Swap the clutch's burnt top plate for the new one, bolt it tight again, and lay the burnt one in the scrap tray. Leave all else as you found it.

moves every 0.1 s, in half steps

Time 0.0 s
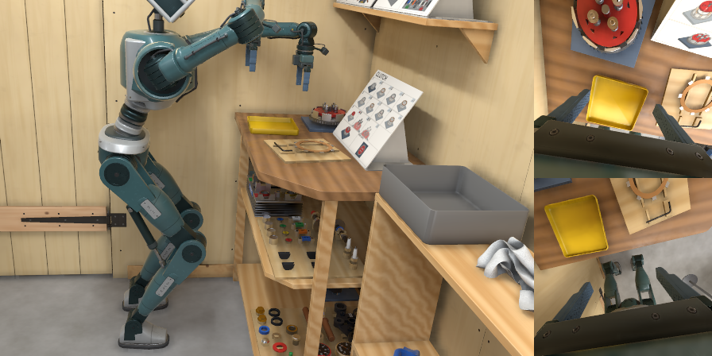C521 R493574715500600501515501401110e489533641 L543597759500600500515500401110e478549795

hold
R500496500 L500496500
R500486500e500486500 L500486500e500486500
R500478500e500478500 L500478500e500476500
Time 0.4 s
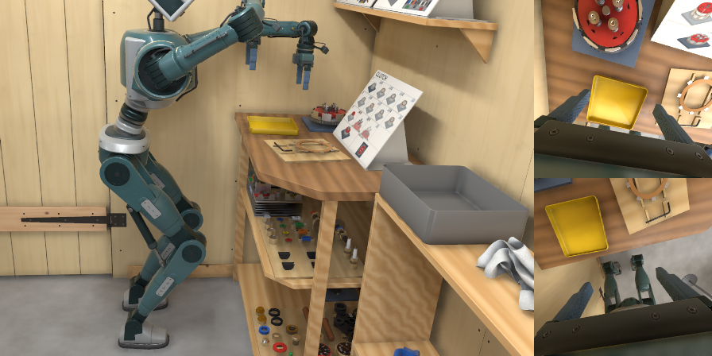C521 R493572715500600501515501401110e489532641 L543595759500600500515500401110e478548795

R500482500e500480500 L500482500e500480500
hold
R500500500
hold
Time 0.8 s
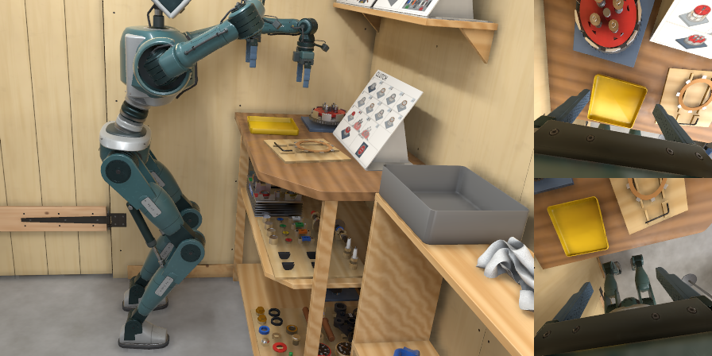C521 R493570715500600501515501401110e489529641 L543594759500600500515500401110e478546795

hold
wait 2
B499497502
B498494506
B497490509
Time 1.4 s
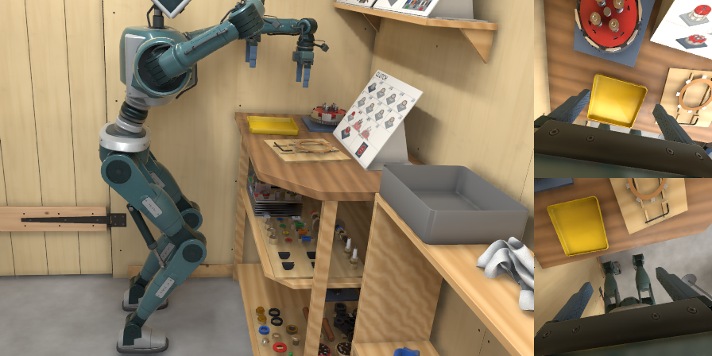C521 R493570714500600501516501401110e489529641 L543594759500600500516500401110e477546795

B497487512
B496483515
B495480518
B494477521
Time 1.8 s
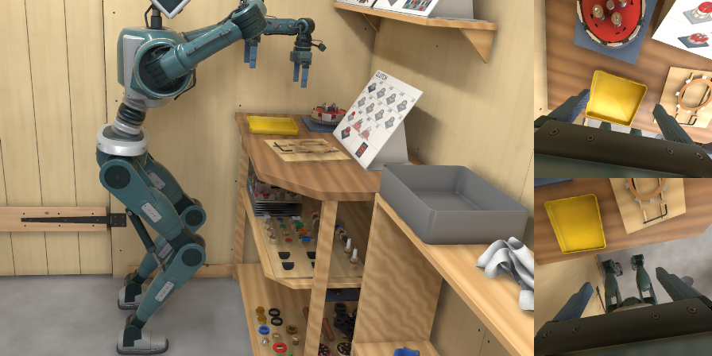C521 R492570711500600501520501402110e492529638 L540594758500600500520500402110e473546791

B493475523
B493472525
B492469527
B492467530
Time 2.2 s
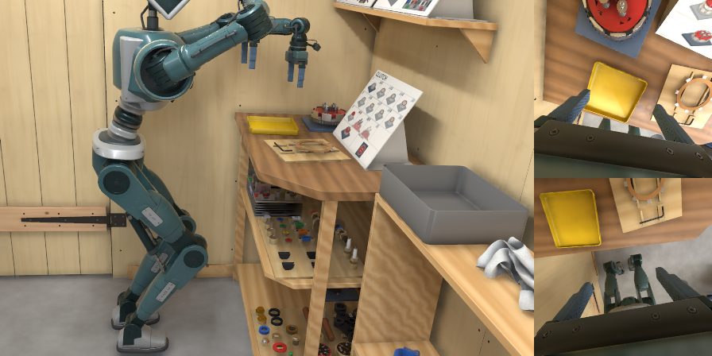C521 R491570705500600501527501404110e496529632 L535593756500600500527500404110e466546783

B491466532
B491464533
B491462534
B491461535
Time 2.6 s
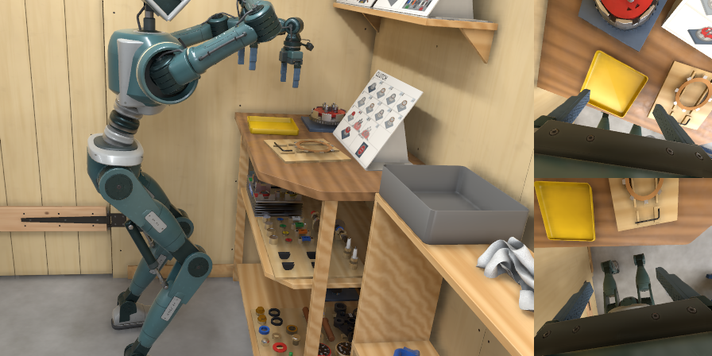C521 R490570698500600501537501407110e502529626 L530593753500600500537500407110e458546773

B490460536
B490460536
B490460536
B490460536
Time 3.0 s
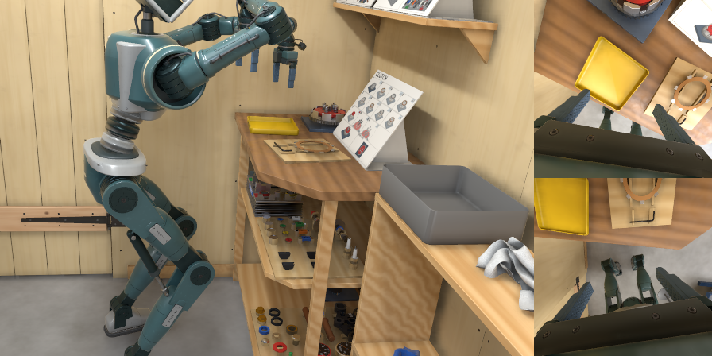C521 R490570690500600501546501411110e510529619 L523593748500600500546500411110e450546761

L500500500 B490460536
B490461535
B491463534
B491464533
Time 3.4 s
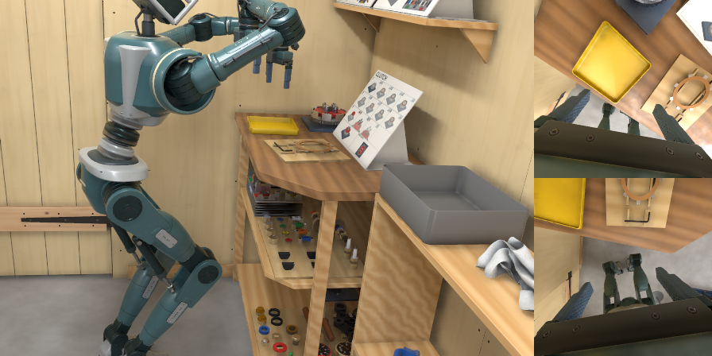C521 R491570681500600501555501417110e518529614 L518593743500600500556500417110e443546749

B491465531
B492467530
B493470528
B493472526
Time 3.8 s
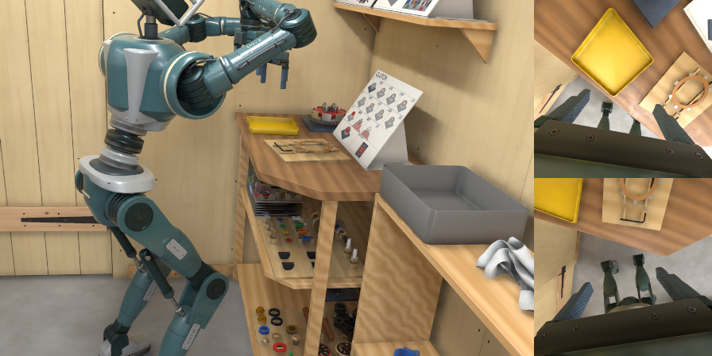C521 R492570675500600501563501422110e526529610 L514593739500600500563500422110e439546737

B493474523
B494477520
B495480517
B495484515
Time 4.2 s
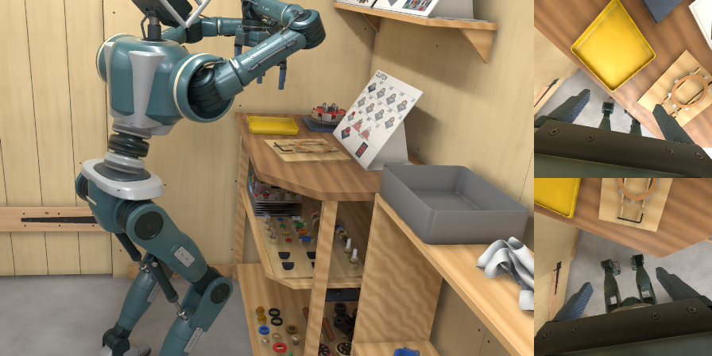C521 R494570670500600501567501426110e531529607 L511593735500600500568500426110e437546729

B496487512
B497490509
B499494506
B499497503
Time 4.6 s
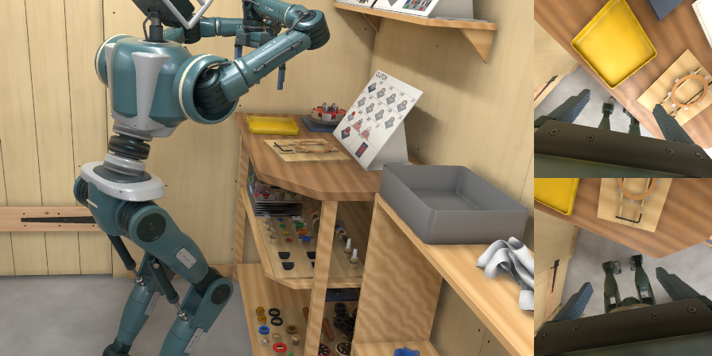C521 R495570668499600501570501428110e533529606 L510593734500600500570500428110e436546725

hold
hold
hold
hold
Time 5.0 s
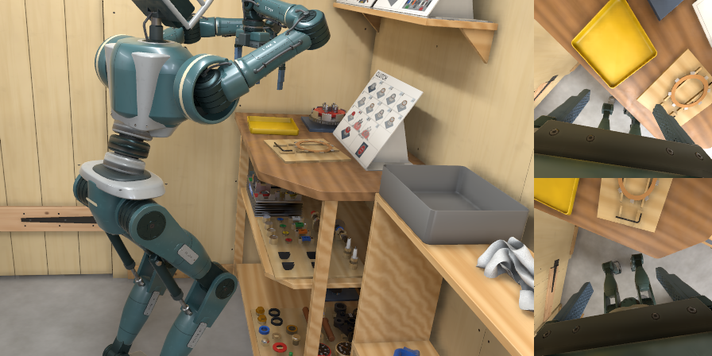C521 R494570668499600501570501428110e533529606 L510593734500600500570500428110e436546725

R510500493500524500460 L504506490500494500460
R521500484500552500460 L505512477500486500460
R533502476500576500460 L510522463500478500460
R537502472501590499460e502484450 L514530450500470500460
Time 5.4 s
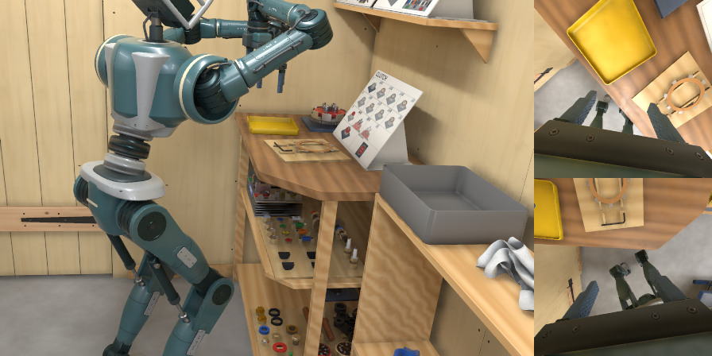C521 R499571664500600501534501406084e535528601 L511597728500600500578500437085e436546725

R538502470501596499460e499482448 L519538436500460500460
R538500470500596500460e499486450 L521544424500452500460
R540500472500596500465e500490453 L525552411500444500460
R541502470500596500500e498492455 L526556404500440500460
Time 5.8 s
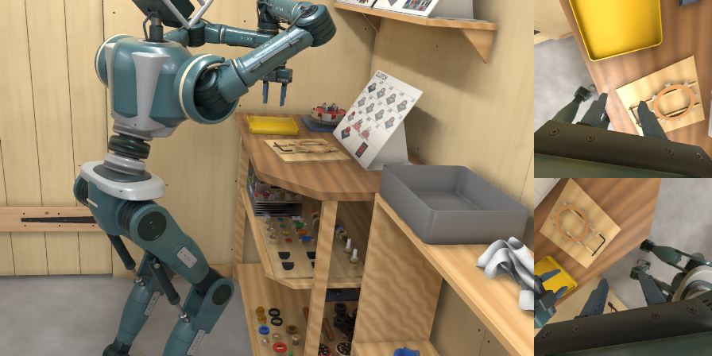C521 R508571658500600501465501407048e535525590 L516607710500600500595500470049e441548722

R540502469500598500500e495492455 L526558401500438500500
R538500470500596500500e495492458 L526556404500440500500
R538500470499596499500e494492459 L525552411500444500500
R538502470499596499500e494494459 L521548421501450499500
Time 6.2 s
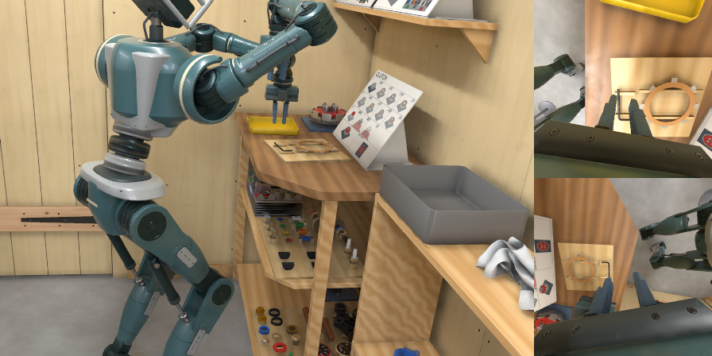C521 R516571651500600500412500453036e534524581 L521618691499600500599501512022e450551714

R538502470500598500500e493496461 L517542437500460497500
R538500470501598499500e493496461 L512538454499470499500
R538500470501596499500e491498462 L508532477500484500500
R538502470500596500500e492498465 L502526491
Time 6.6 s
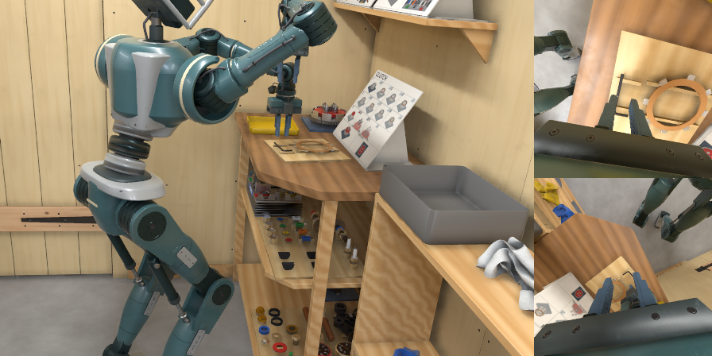C521 R524572645500600500402500522036e532523572 L524626682500600500596500530022e455554708

R538502470500596500500e500508470 L500514500
R539502473499596499500e505516472
R540502472499596499500e503516473
R537500472500594500500e507522474 L500500500
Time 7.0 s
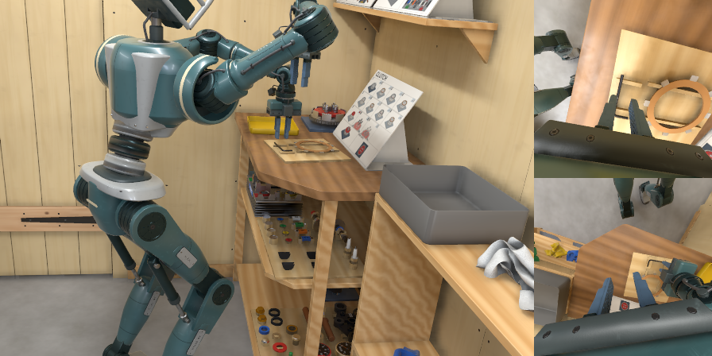C521 R532572639500600500441500581036e532526566 L524627682500600500596500529022e455555708

R530500476501578499500
R523502481499558499500
R511500491499532499500
R504500498
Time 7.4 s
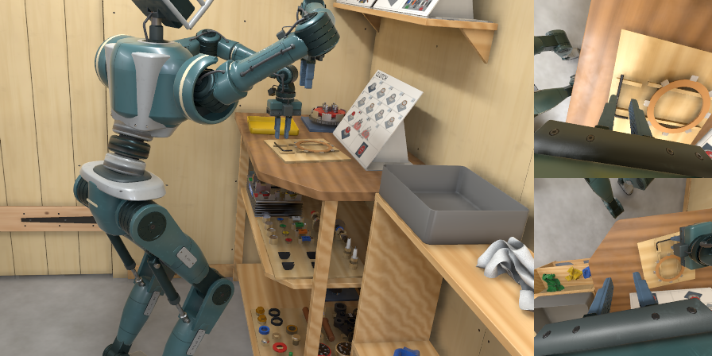C521 R536573636500600500473500596036e533528562 L524627682500600500596500529022e455555708

hold
R500500500
L500502500
L496510499500498500500
L491522498
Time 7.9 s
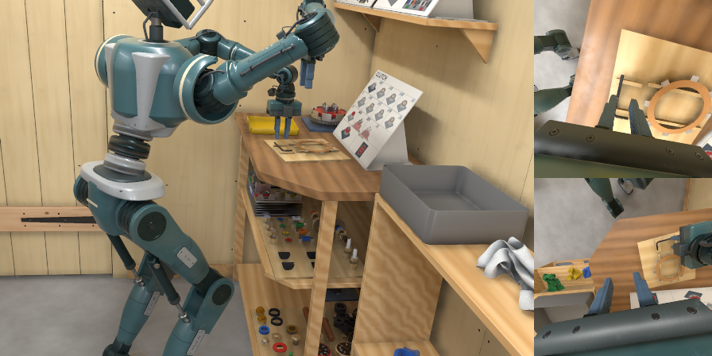C521 R536573636500600500473500596036e533528562 L523628682500600500595500530022e455555708

L489532498
L490534496
L494532497
L497526500
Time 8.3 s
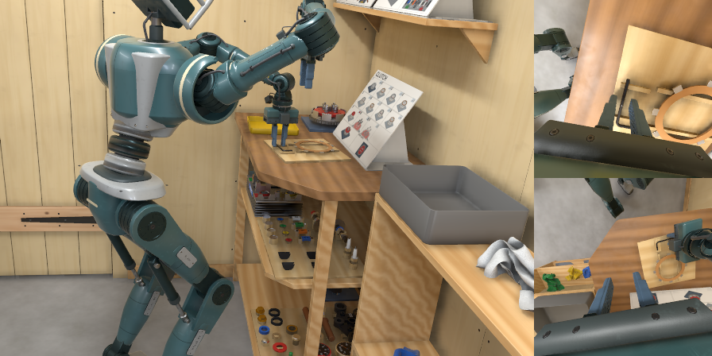C521 R536573636500600500473500596036e533528562 L521635682500600500595500530022e455558709

L500514500
hold
L500500500
hold
L500500500500500500478
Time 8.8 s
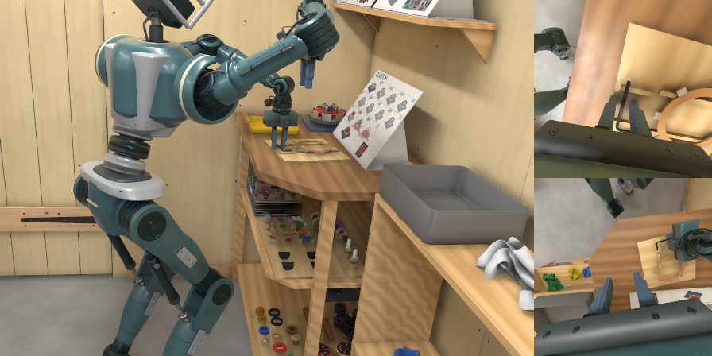C521 R536573636500600500473500596036e533528562 L521637682500600500595500530022e455559709

hold
hold
hold
hold
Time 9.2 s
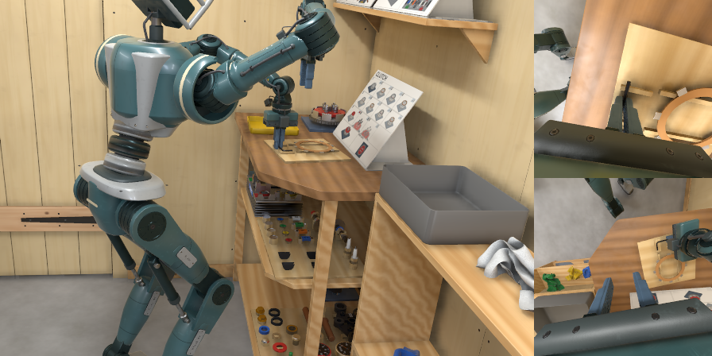C521 R536573636500600500473500596036e533528562 L521637682500600500595500530004e455559709

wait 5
L500498500
L500488500
R499500501501500501500 L497474500499496501500
R491502510506498503500 L487460499497484506500
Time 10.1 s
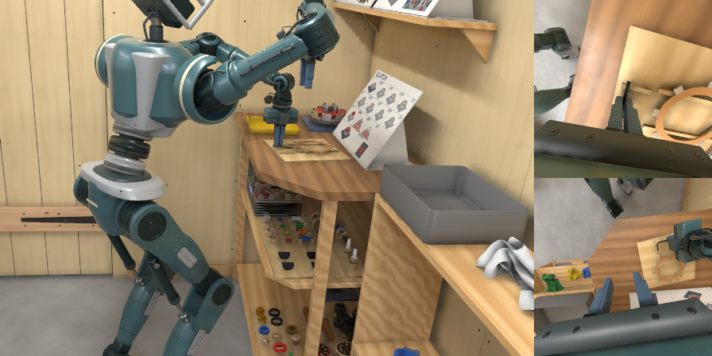C521 R536573636500600501472499596036e533528562 L521633682499600500595501533004e455558709

R478504521510494504500 L474448495495466512500
R463506534517488505500 L454440491489444517500
R451508547524484509500 L440436485484426523500
R436510563532478513500 L434436483477416525500e456464539
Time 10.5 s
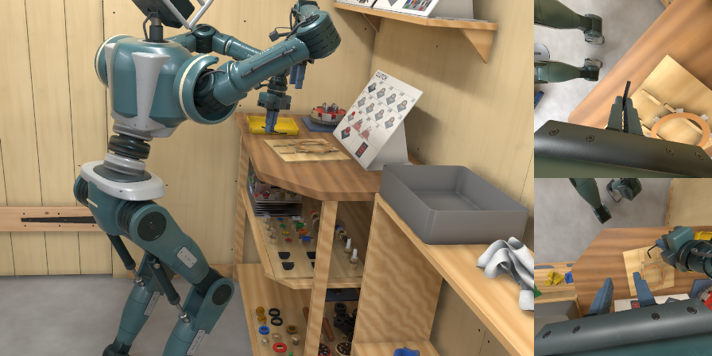C521 R527574644494599515464484592036e534529562 L511620679488599488570517569004e450551713

R424510574536474517500 L436434481471414522500e442464548
R411512581540472521500e513514518 L437432483470412518500
R404512586542470525500e515514525 L440430483467412513500
R407508583541470527500 L444430481466414507500
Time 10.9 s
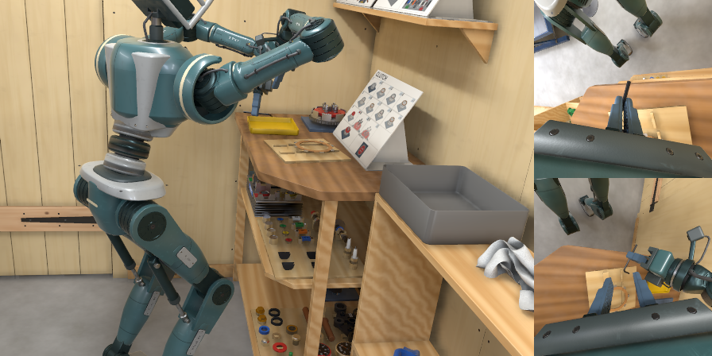C521 R509576662474588539451453574036e537532567 L498606676495591459514541590004e435544725

R417506576536474525500 L447430484465414503500
R430506561531478523500 L451432485466414496500
R442504548523482519500 L453434489467416491500
R457512534515486514500 L463430487473428486500
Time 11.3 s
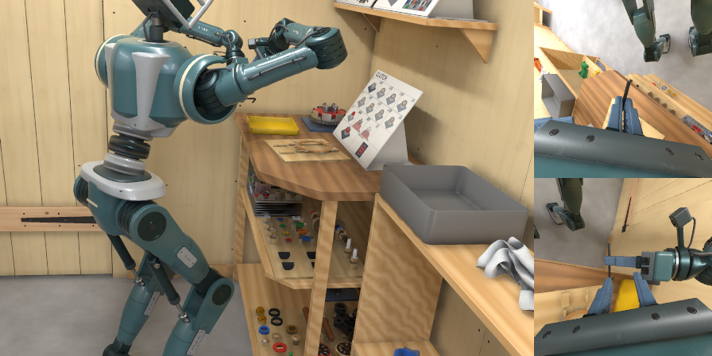C521 R496574673456574551450433555036e541537573 L488595673522580445466559573004e409539735

R471522525506492508500 L471432493481442482500
R486504512 L476462497485458489500
L484478499490472493500e449476488
R501500499500500500500 L493488499494486497500e474482490
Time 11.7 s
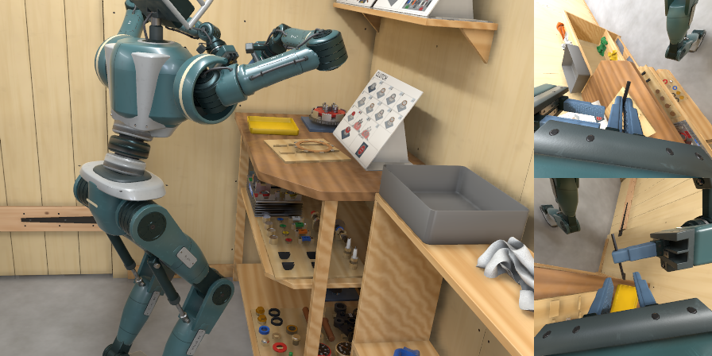C521 R492577676451571551451429551036e542538577 L483584672549571449451571551004e390533734

Le493494496
hold
hold
R493508507
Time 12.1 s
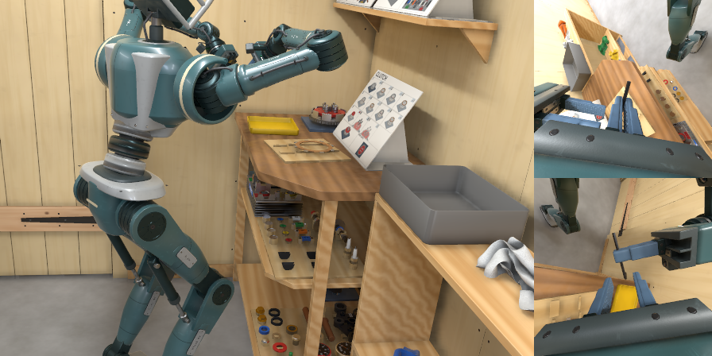C521 R492577676451571551451429551036e542539577 L483584672549570448451571550004e389532733

R487518518500498500500 L500500500501498499500
R482524522
R482524522500498500500 L500500500500500500500
R484524518
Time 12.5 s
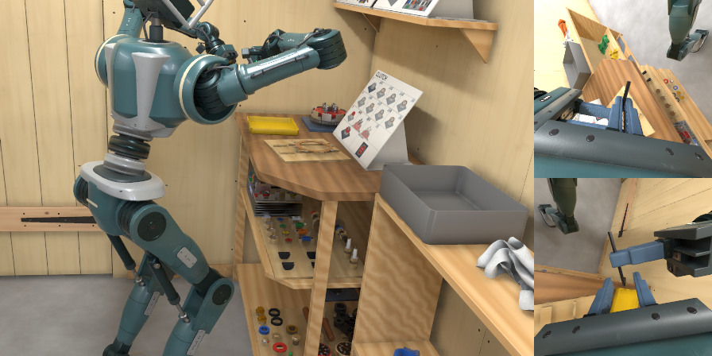C521 R489582681450571550450429550036e542538583 L483584672549570449451571550004e389532733

R486520515e496490519
R490510507e496492510
hold
hold
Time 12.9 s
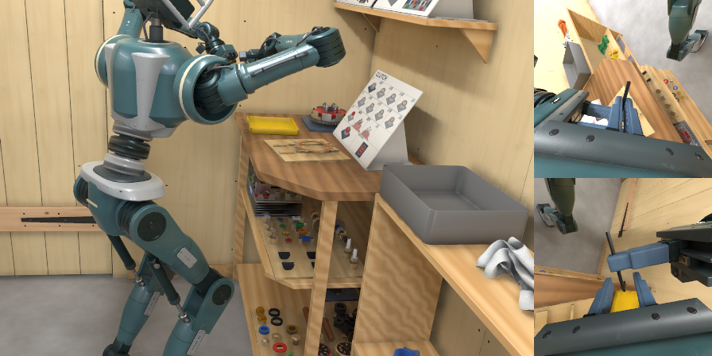C521 R487584682450571550450429550036e542537586 L483584672549570449451571550004e389532733

L500500500
R500500500500500500465
hold
hold
hold
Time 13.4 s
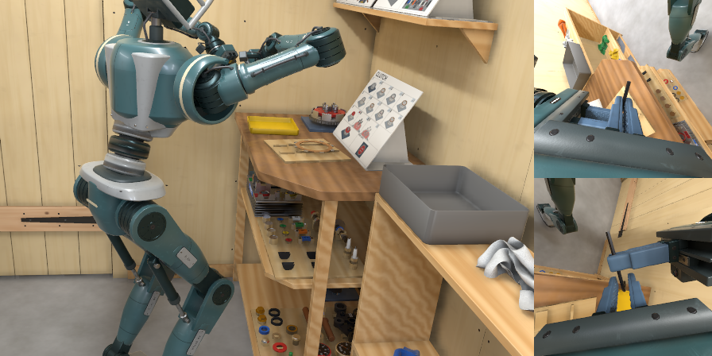C521 R487584682450571550450429550014e542537586 L483584672549570449451571550004e389532733

hold
hold
hold
hold
L500500500500500500516
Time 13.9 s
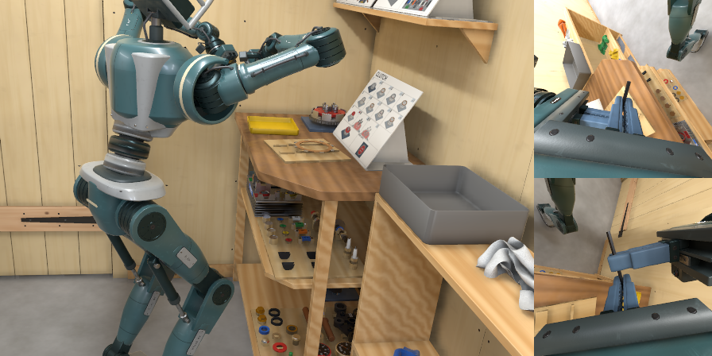C521 R487584682450571550450429550004e542537586 L483584672549570449451571550004e389532733

hold
hold
hold
L497496503
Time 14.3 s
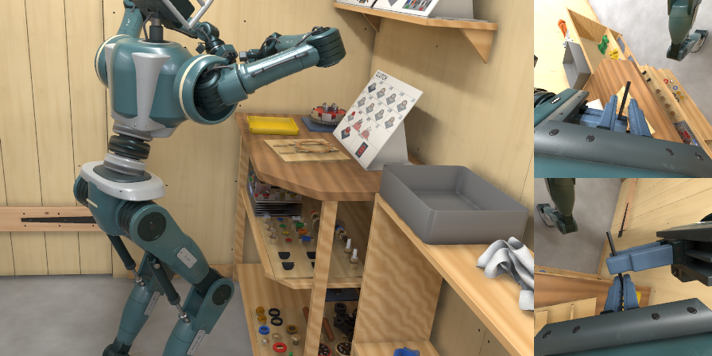C521 R487584682450571550450429550004e542537586 L483584672549570449451571550020e389532733

L493490507
L488482513
L484476518
L484476518
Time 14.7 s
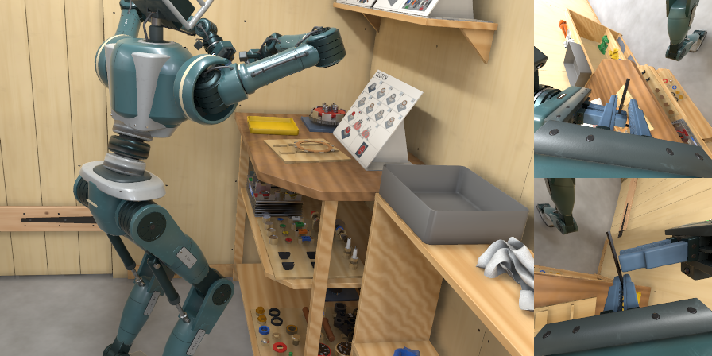C521 R487584682450571550450429550004e542537586 L480581675550570449451571550020e385533734

L488482513
L492490506
L496496502
hold
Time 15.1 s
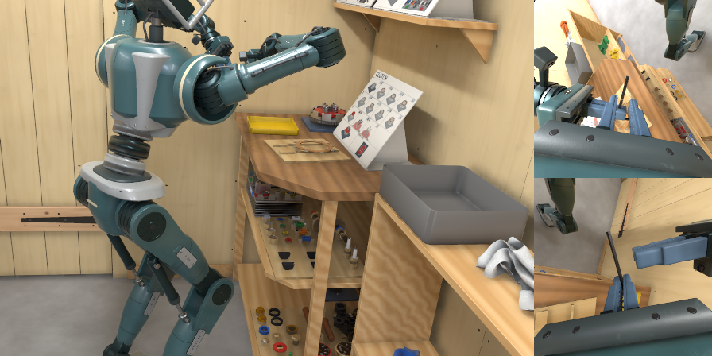C521 R487584682450571550450429550004e542537586 L478578677550570449451571550020e382534734

L500500500
hold
E492499
E470498
E446497
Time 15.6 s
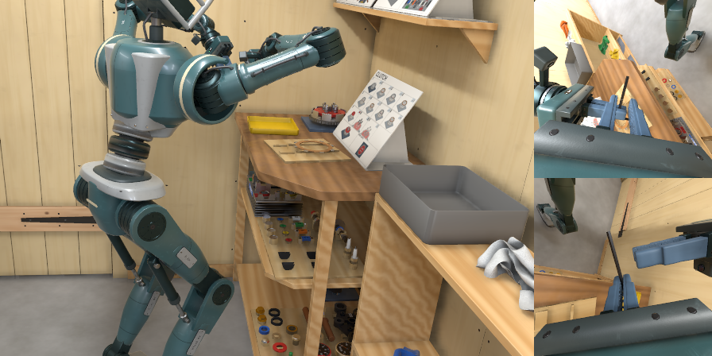C521 R487584682450571550450429550004e542537586 L478578677549570449451571550020e382534734

E434496
E445496
hold
hold
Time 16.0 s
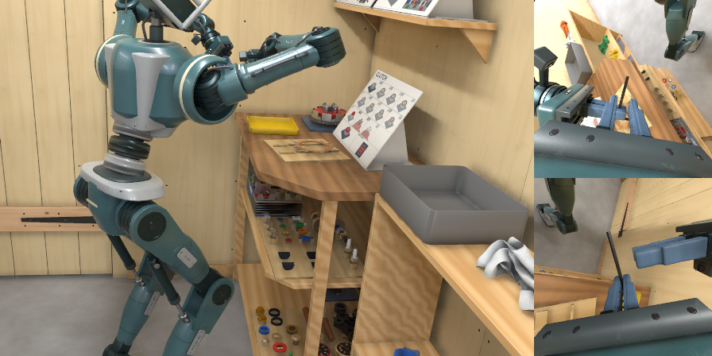C521 R487584682450571550450429550004e542537586 L478578677549570449451571550020e382534734

hold
hold
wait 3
B502501503
B508503512
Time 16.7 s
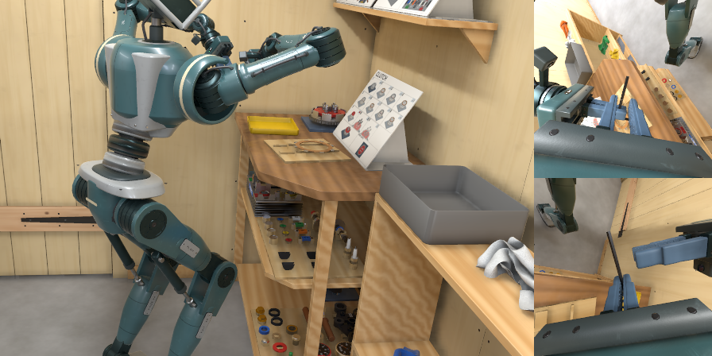C521 R487584682450571550450429550004e542537586 L478578677550570449451571550020e382534734

B515506525
B523509538
B530513549
B535515559
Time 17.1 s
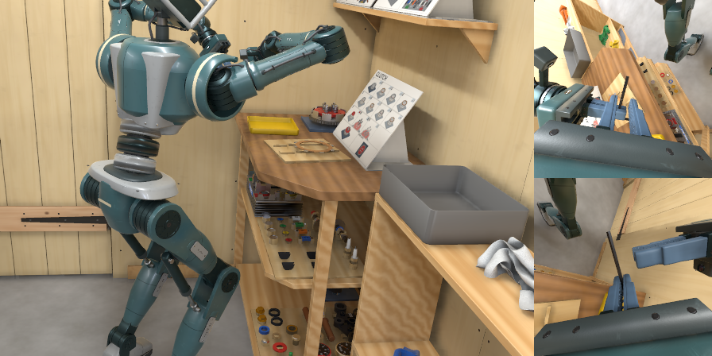C521 R484584697445571545445429544004e548537608 L475578691555571455446571545020e374534738

B539518567
B543519572
B545520576
B546521578
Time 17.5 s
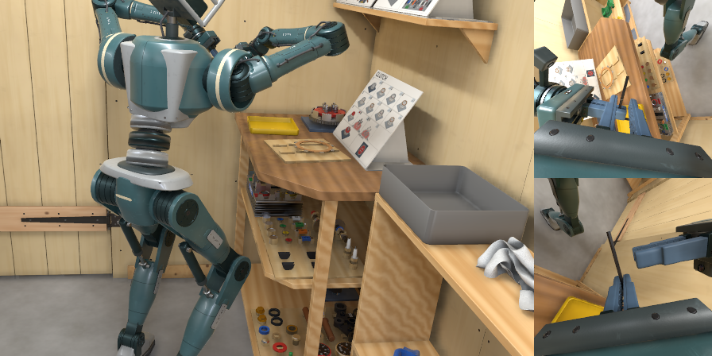C521 R472584727437571532437429532004e554537653 L465578719563570467438571533020e356534743

B545521577
B544520574
B541518569
B537516562
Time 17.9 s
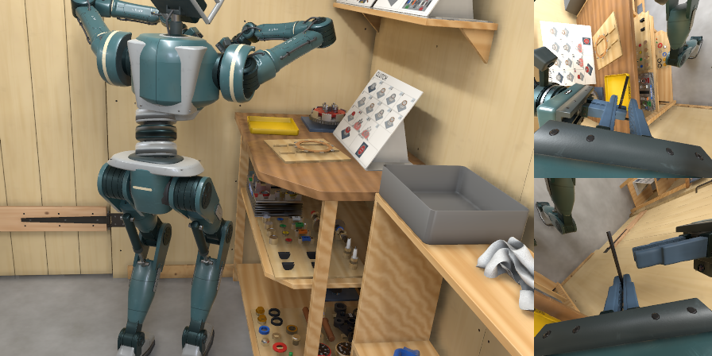C521 R453584755432571517431429517004e549537700 L448578746569570482432571518020e336534745

B531514553
B525511543
B518508531
B511504519
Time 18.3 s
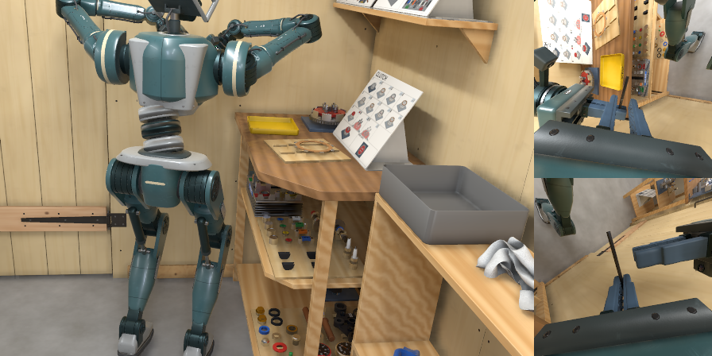C521 R438584769430571508430429508004e541537728 L435578759571570491430571509020e324534744

hold
hold
hold
hold
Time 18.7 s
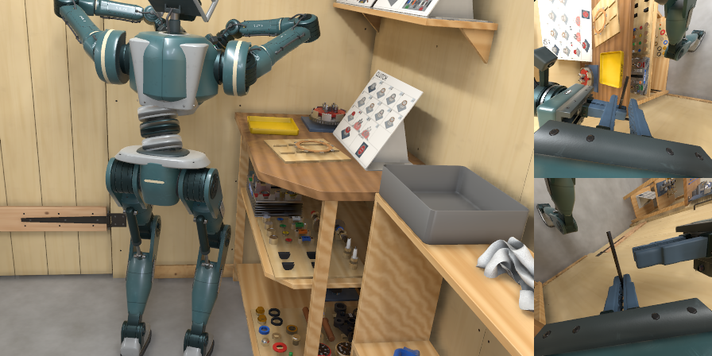C521 R437584770430571507430429507004e541537730 L434578760571570492430571508020e323534743

hold
R514502502499504498500 L486498498501516506500
R532504503500508496500 L468498493503532512500
R551508505498512492500 L448498491506552517500
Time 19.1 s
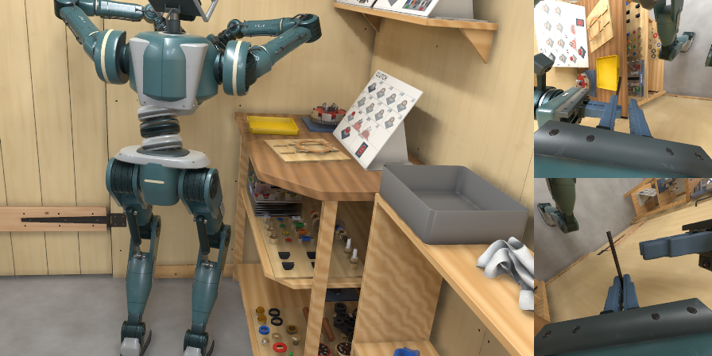C521 R440585770431572509429430509004e542537728 L431578759566574485428568517020e323536745

R569512506498516490500 L430496490508570523500
R589514507498522486500 L415494493514584526500e517502518
R607518508496526482500 L409494493519590527500e519492513
R621520509493528481500 L405492495524592524500e515490509
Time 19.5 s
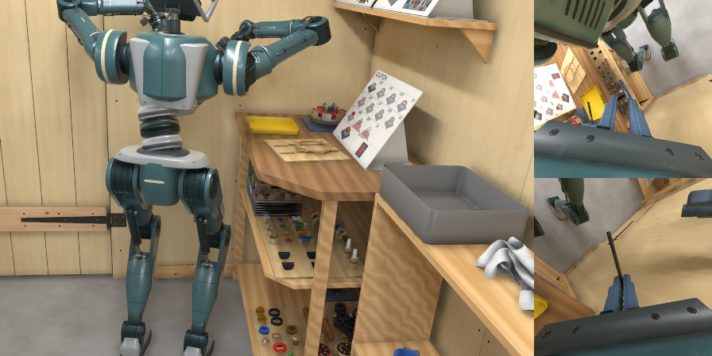C521 R455587772439577516425436520004e550539717 L416577758541584465437554556020e325537748

R628520510493530481500 L405492499529594520500e505494502
R630520511491530480500 L406492501531594514500e495498494
R629522509491532480500e531540448 L408492505533594509500e479504483
R629522509489532481500e528544454 L409492509535594504500e466514474
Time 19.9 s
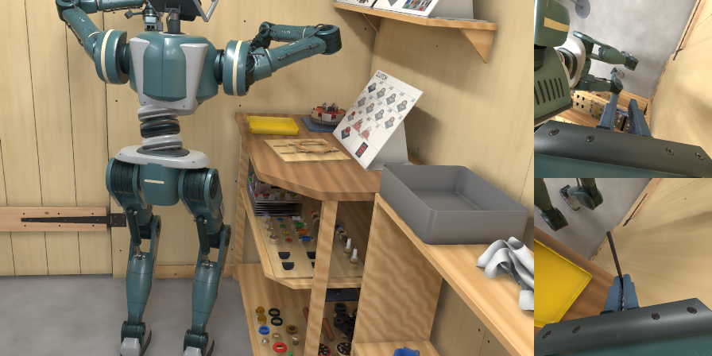C521 R482592773454585523424448539004e558545703 L396575758507595468484532593020e324537746

R629522509489532481500e522540461 L414492509534592498500e455524464
R629520509487530482500e518540468 L422492507530586493500
R631520508487532482500 L433492507526576490500
R633520507485532482500 L452494505518556492500
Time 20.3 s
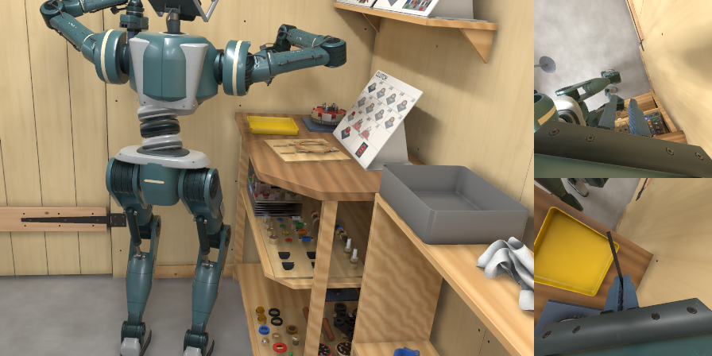C521 R513597775473593525432463563004e562554696 L377573760498600494552506585020e313544738

R633518507484532483500 L469496503511538495500
R631520508484532485500 L486498502505520498500
R631520508484532485500
R630520506483532486500
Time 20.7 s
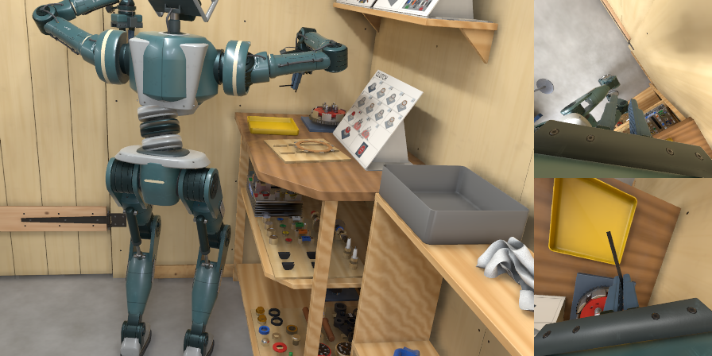C521 R541601776487598518446478581004e563557694 L373573760500600500566500575020e309547734

R630518504482532489500
R622518503482530490500
R612516504484526490500
R592512504487522491500
